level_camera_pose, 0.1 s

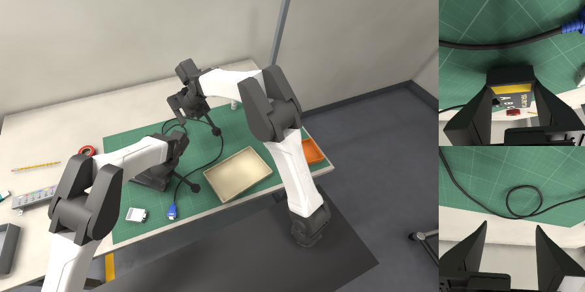R -109 633 549, -41 85 33, -77 -12 -63, 73. L -207 731 348, -52 84 15, -33 -3 -94, 60. Camera 1495, 0 82 57, 100 0 0
R473658387459585533423488437073 L448683337448584515467497406060

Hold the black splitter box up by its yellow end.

L448684338448584516467497405050
